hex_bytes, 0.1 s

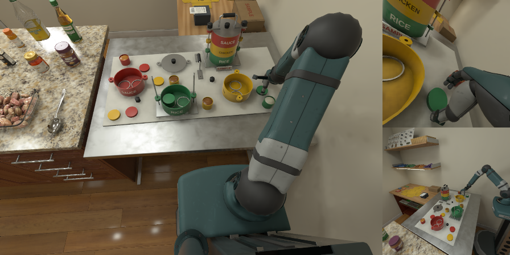R 378 719 617, 0 100 0, 39 0 92, 69, tips 15 5 124, 24 89 125, 6 89 125. Base. Head -4 62. Camera 764, 0 88 47, 100 0 0

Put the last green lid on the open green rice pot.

7FF80283B8008008004F17FF8328008007E08008017E5800800800800800800
